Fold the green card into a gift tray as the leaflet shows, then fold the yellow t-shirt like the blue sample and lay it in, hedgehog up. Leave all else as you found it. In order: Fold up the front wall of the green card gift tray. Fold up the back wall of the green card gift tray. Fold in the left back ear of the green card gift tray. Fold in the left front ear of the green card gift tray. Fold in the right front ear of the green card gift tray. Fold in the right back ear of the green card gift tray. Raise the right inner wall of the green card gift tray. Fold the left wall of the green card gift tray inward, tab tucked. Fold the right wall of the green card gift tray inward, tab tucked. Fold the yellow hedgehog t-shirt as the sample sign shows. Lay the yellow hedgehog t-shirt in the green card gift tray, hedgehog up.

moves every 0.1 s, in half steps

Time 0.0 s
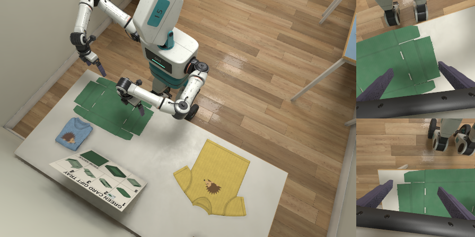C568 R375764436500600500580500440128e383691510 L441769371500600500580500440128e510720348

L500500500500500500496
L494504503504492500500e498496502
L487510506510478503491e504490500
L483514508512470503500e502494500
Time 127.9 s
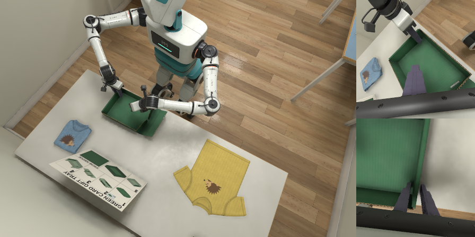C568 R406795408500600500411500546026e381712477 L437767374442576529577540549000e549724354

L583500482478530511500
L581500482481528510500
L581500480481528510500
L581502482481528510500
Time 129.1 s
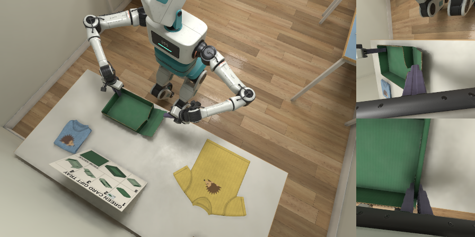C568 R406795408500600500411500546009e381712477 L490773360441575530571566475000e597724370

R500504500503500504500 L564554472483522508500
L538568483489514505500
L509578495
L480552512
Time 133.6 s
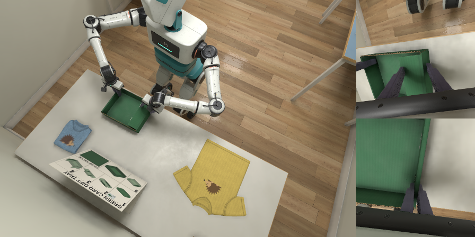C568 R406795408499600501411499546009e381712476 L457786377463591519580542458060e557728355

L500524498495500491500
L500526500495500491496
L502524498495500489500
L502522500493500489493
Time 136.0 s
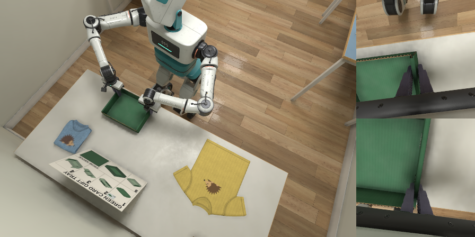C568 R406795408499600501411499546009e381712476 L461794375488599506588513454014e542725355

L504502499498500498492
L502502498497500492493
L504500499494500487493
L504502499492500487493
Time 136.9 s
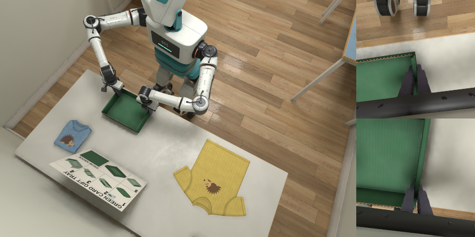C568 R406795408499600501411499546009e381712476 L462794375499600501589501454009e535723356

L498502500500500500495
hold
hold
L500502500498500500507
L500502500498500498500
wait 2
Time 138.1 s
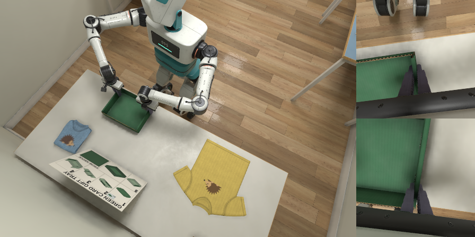C568 R406795408500600500411500546010e381712477 L462794375500600500589500454009e535723356

R500494500
R498464498498500498500
R500432496497500494500
R503424490495500491500
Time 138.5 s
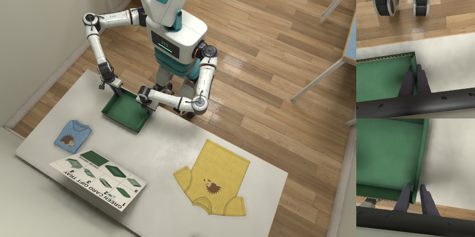C568 R406788408502600499411503546026e380709479 L462794375500600500589500454009e535723356

R511434479495500489491
R526458455492500483500
R541480433487500474485
R548490421485500472500
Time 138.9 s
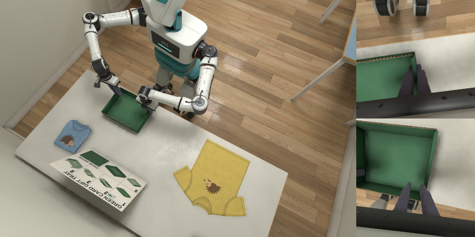C568 R411778399515598492413517546020e381708476 L462794375500600500589500454009e535723356

R548490419485500472487e515516458
R548488421485500474500
R546490423485500474495
R548492423485500474500
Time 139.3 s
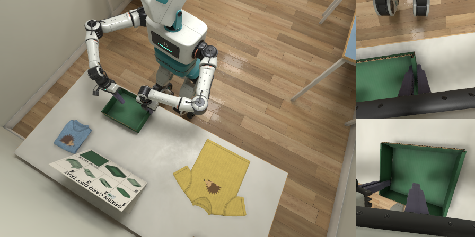C568 R422775381535592482418539542000e385713467 L462794375500600500589500454009e535723356

R552496426487502476500
R557502431489502478500
R561506433488500480500
R561506435488500480500
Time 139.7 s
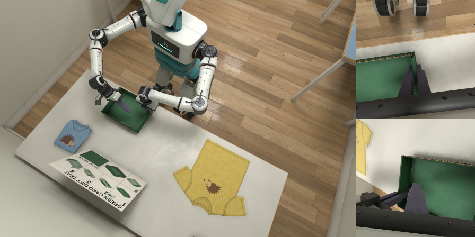C568 R434775366550583475427556538000e391720457 L462794375500600500589500454009e535723356

R563506435488502480500
R561508435488502480500
R556506440488500482500
R535504462493500489500
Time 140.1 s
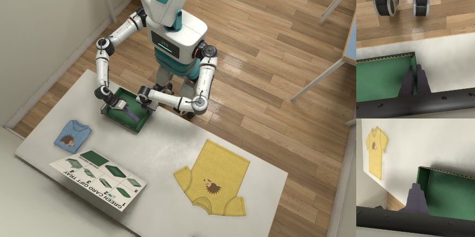C568 R447777352562572469436569534000e400727448 L462794375500600500589500454009e535723356

hold
hold
hold
R500500500
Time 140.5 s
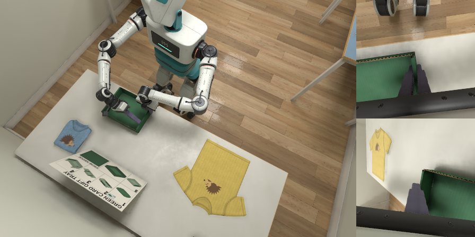C568 R449777350563571468437570533000e401727447 L462794375500600500589500454009e535723356

hold
R500498500
hold
R502498500
hold
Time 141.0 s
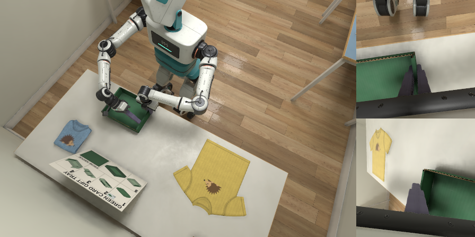C568 R449776351563571468437570533000e401727447 L462794375500600500589500454009e535723356

R500500500
hold
R500508500
R502520498
R504524497
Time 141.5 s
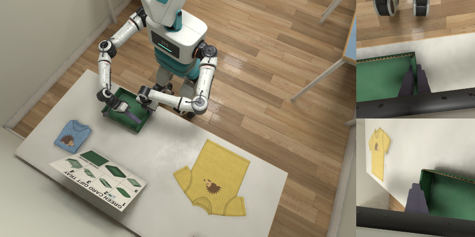C568 R449779350563571468437570533000e402728447 L462794375500600500589500454009e535723356

R504520499
R500518500
R500516500
R498520500500500500500
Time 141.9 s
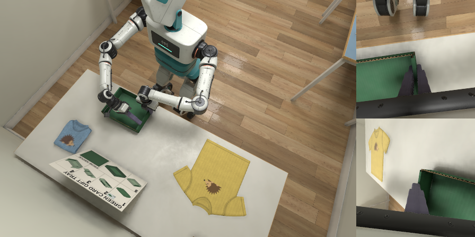C568 R450781350563570467437571532000e402730447 L462794375500600500589500454009e535723356

R498522500
R498524500 L500502498500500500507
hold
hold
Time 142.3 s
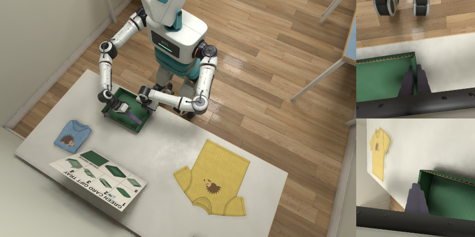C568 R450781350564570467438572532000e402731447 L462794375500600500589500454009e535723356

hold
hold
hold
L498502500500500500517
hold
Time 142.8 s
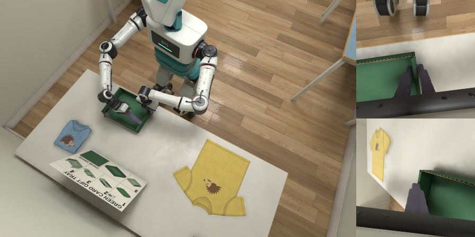C568 R450781350564570467438572532000e402731447 L462794375500600500589500454026e535723356

L498500498
hold
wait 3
L500502498
hold
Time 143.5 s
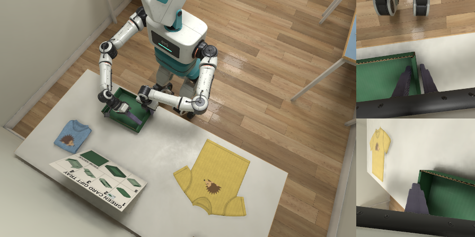C568 R450781350564570467438572532000e402731447 L462794375500600500589500454026e535723356

hold
hold
hold
L498502498
L498504498
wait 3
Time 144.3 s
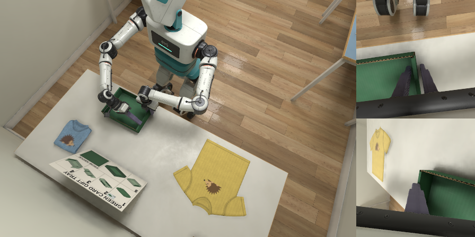C568 R450781350564570467438572532000e402731447 L462794375500600500589500454026e535724356

R498524500
R498528500
hold
hold
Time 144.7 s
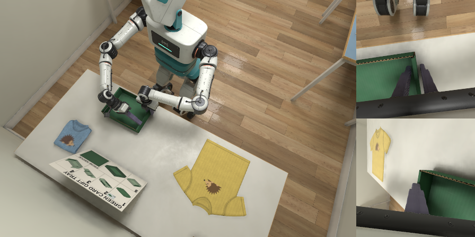C568 R450782350564569467438572531000e402731447 L462794375500600500589500454026e535723356

hold
R498514502
R498502502 L500496496
R500488500 L500470498
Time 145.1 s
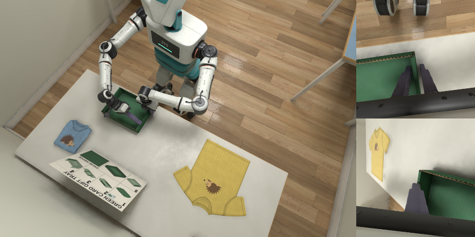C568 R450781350563570468438571533000e402731447 L462793374500600500589500454026e535723356

R496476503501500504514 L500440500e500462498
R477462525505500509508 L500426500
R454460549510500515513 L502430500500498498503
R442458559512500520500 L512448498502488500500
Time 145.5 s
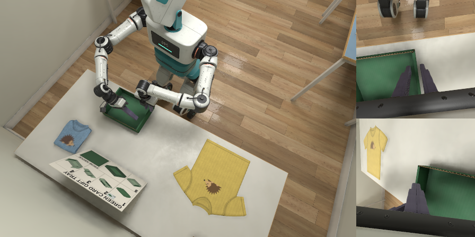C568 R443773357557577471432564536006e397724450 L462778374500600500589500455026e535715356

R442458561511500522520 L523466493504476502506
R444456560511500522500 L530474490503470504500
R447460556510500519500 L530474490503470504503
R465474536507498511500 L528474489503470504500
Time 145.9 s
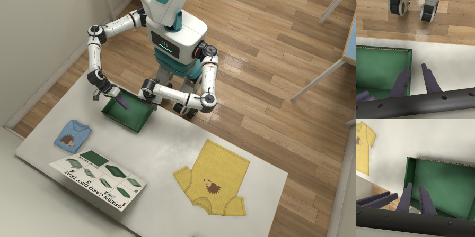C568 R431764369544586476424551540020e390713459 L468772372496600502597504476035e543713354

L525476491504472502500
L517486494504482502500
hold
hold
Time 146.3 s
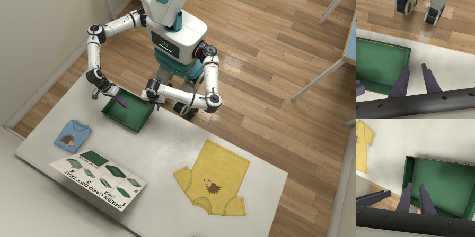C568 R431764370544587477423550540020e390712459 L471769371494600503599507487035e548712354

hold
hold
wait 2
L500500502
hold
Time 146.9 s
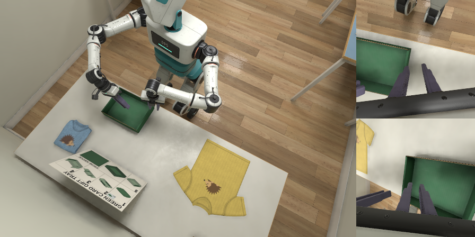C568 R431764370544587477423550540020e390712459 L471769371494600503599506487035e548712354

hold
hold
R495488505501502504503 L508492501500484498504
R488476513503504506507 L514484504500470498503
R486470516505506507500 L515480506500464498500
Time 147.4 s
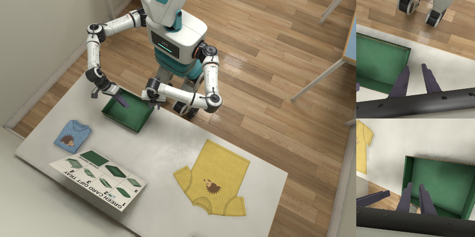C568 R430761371542588477422548541020e390710460 L473768372495600503600506498035e549711354

R484472516505506507510e499468508 L515480506500464498505
R484470514505504507500 L516480504500464498500
R486470514505504507503 L516480504500464498503
R488472515505504507500 L515482506500464496500
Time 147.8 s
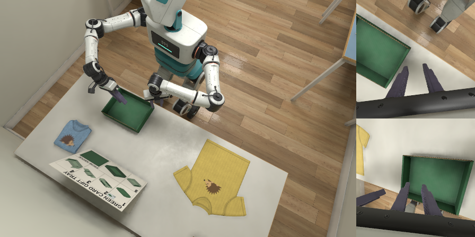C568 R426755374537591479422542546033e390704462 L476763373495600501597504525041e551709355

R486472514503504506504 L515482506500464496500
R486470516503504506500 L516482504500466498500
R486470516505506507503 L516482504500466498504
R486470514505506507500 L516480504500464498500
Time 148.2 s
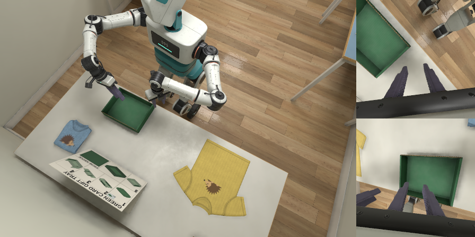C568 R423748378531593481422537550040e390699464 L479759374497600500586502550045e553706355

R486472514505504507503 L515480506500464498500e512480503
R486470514505504507500 L515482506500464498500
R486470514505504507504 L515482506502464498503
R486472514505504507500 L516482504502466496500
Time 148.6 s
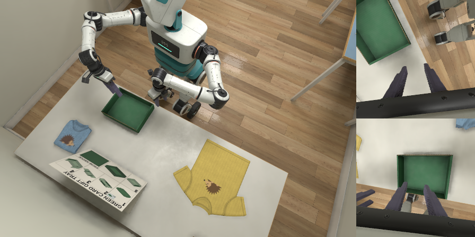C568 R420742381526595483422531554047e391694465 L483755375498600500569501572048e555703356

R488472515505504507503 L516480504500466496500
R488470517503504506500 L515480506500464498500
R488472515503504506500 L515482506500466498500
R491482509503504504500 L510490503500480498500
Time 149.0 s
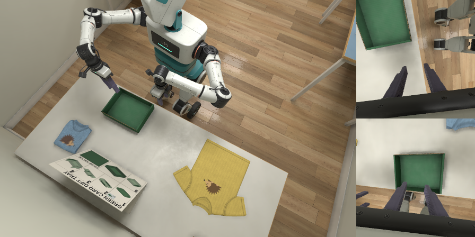C568 R418735384520597485422525558050e392690466 L486751376500600500548500588048e557700356

R496494501502502502500 L502498500500494500505
L500500500500500500500
hold
hold
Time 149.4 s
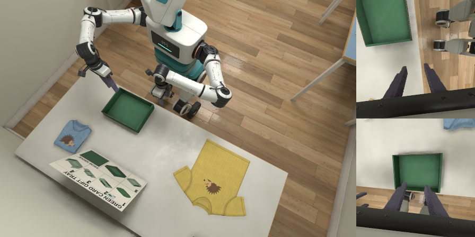C568 R417735385519597486423524559050e392689466 L487750376500600500545500589053e557700356

L500500500500500500497
hold
hold
L500500500500500500507 B500500502
B500500506
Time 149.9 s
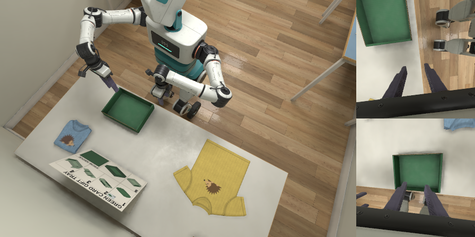C568 R417735384519597486422524558050e392689465 L487750376500600500545500589050e557700357

B500500513
B500500520
R502500498 B500500527
B500500534
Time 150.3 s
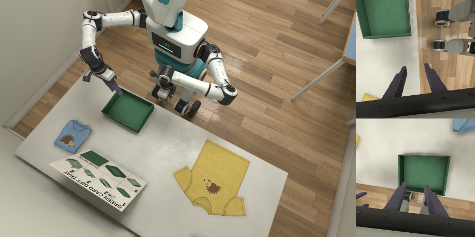C568 R424735378520597487419524553050e393689459 L494750375500600500539500592050e564700360

B500500540
B500500546
L502500500 B500500552
B500500557
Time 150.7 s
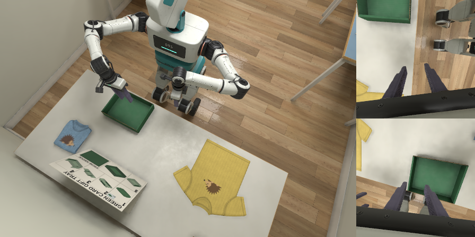C568 R440735367522597490412524540050e397689443 L509750374500600500525500597050e580700368

R502500500 B500500562
B500500567
B500500571
B500500574
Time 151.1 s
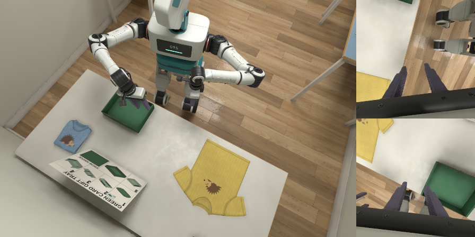C568 R465735355523597495405524521050e406689421 L531750376500600500504500600050e601700385

L502500500 B500500577
B500500579
B500500581
R502500500 B500500583
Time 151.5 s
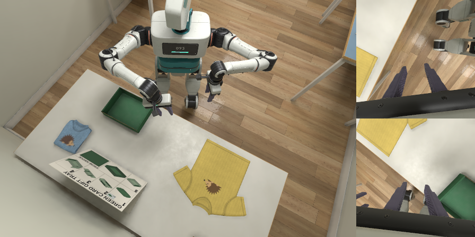C568 R496735348524597501403524497050e423689398 L555750385500600500480500598050e621700410

B500500584
B500500583
B500500583
B500500582
